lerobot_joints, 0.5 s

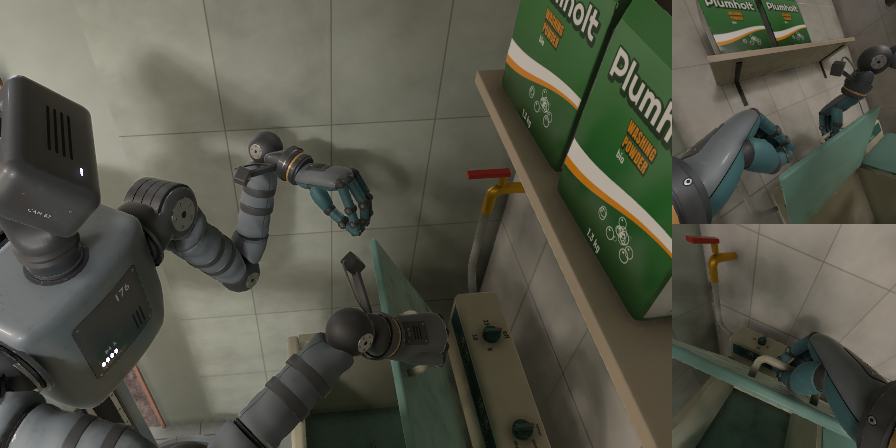R joints 81 -7 -73 67 -121 58 -132, 492 230 1072, -9 34 -94, 85 52 10, 0, tips 17 49 122, 26 54 125, 4 49 122, -13 50 121, -24 53 109. L joints 10 18 74 137 82 -98 -8, 332 344 1153, 68 -30 -66, -71 -8 -70, 0, tips 15 -41 124, 21 -51 126, 4 -49 125, -12 -51 122, -27 -53 109. Torso joints 786. Camera 585 -285 1881, -29 62 -73, 91 42 0
{"right_j1.pos": 80.9, "right_j2.pos": -6.8, "right_j3.pos": -72.9, "right_j4.pos": 67.2, "right_j5.pos": -121.0, "right_j6.pos": 58.3, "right_j7.pos": -132.3, "right_grip.pos": 0, "right_thumb_x.pos": 16.8, "right_thumb_y.pos": 48.9, "right_thumb_z.pos": 121.8, "right_index_x.pos": 25.9, "right_index_y.pos": 54.1, "right_index_z.pos": 125.2, "right_middle_x.pos": 4.0, "right_middle_y.pos": 49.2, "right_middle_z.pos": 122.1, "right_ring_x.pos": -12.5, "right_ring_y.pos": 49.8, "right_ring_z.pos": 121.3, "right_little_x.pos": -23.8, "right_little_y.pos": 52.9, "right_little_z.pos": 108.8, "left_j1.pos": 9.8, "left_j2.pos": 18.2, "left_j3.pos": 74.0, "left_j4.pos": 137.0, "left_j5.pos": 82.2, "left_j6.pos": -98.2, "left_j7.pos": -8.0, "left_grip.pos": 0, "left_thumb_x.pos": 14.6, "left_thumb_y.pos": -41.3, "left_thumb_z.pos": 123.6, "left_index_x.pos": 21.2, "left_index_y.pos": -51.2, "left_index_z.pos": 125.6, "left_middle_x.pos": 4.0, "left_middle_y.pos": -49.3, "left_middle_z.pos": 124.7, "left_ring_x.pos": -12.3, "left_ring_y.pos": -51.0, "left_ring_z.pos": 121.7, "left_little_x.pos": -27.2, "left_little_y.pos": -52.7, "left_little_z.pos": 109.4, "t1.pos": 785.8}

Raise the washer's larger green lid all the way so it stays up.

{"right_j1.pos": 80.9, "right_j2.pos": -6.9, "right_j3.pos": -72.9, "right_j4.pos": 66.7, "right_j5.pos": -120.9, "right_j6.pos": 58.2, "right_j7.pos": -132.6, "right_grip.pos": 0, "right_thumb_x.pos": 16.6, "right_thumb_y.pos": 48.0, "right_thumb_z.pos": 121.7, "right_index_x.pos": 26.1, "right_index_y.pos": 55.3, "right_index_z.pos": 125.3, "right_middle_x.pos": 4.0, "right_middle_y.pos": 50.2, "right_middle_z.pos": 122.1, "right_ring_x.pos": -12.6, "right_ring_y.pos": 49.9, "right_ring_z.pos": 121.4, "right_little_x.pos": -23.5, "right_little_y.pos": 52.4, "right_little_z.pos": 107.9, "left_j1.pos": 7.3, "left_j2.pos": 18.4, "left_j3.pos": 73.8, "left_j4.pos": 136.8, "left_j5.pos": 83.9, "left_j6.pos": -97.2, "left_j7.pos": -9.6, "left_grip.pos": 0, "left_thumb_x.pos": 14.9, "left_thumb_y.pos": -44.3, "left_thumb_z.pos": 122.7, "left_index_x.pos": 20.6, "left_index_y.pos": -48.2, "left_index_z.pos": 124.8, "left_middle_x.pos": 4.1, "left_middle_y.pos": -48.5, "left_middle_z.pos": 124.8, "left_ring_x.pos": -12.3, "left_ring_y.pos": -50.4, "left_ring_z.pos": 121.7, "left_little_x.pos": -28.0, "left_little_y.pos": -53.4, "left_little_z.pos": 109.3, "t1.pos": 786.1}
